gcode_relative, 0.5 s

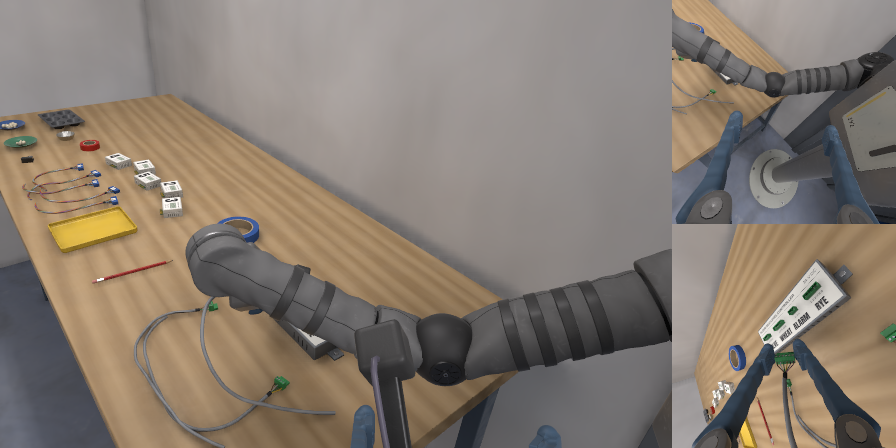R 674 -320 111, 0 -68 -73, -37 68 -63, 29. L 358 77 350, -15 -83 -53, -97 2 24, 124. Camera 398 337 680, 20 -84 -51, -96 -27 6

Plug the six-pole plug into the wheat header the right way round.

T1 G91 G1 X0.4 Y-3.1 Z2.1 A9.5 B-28.9 C-35.9 S19.7
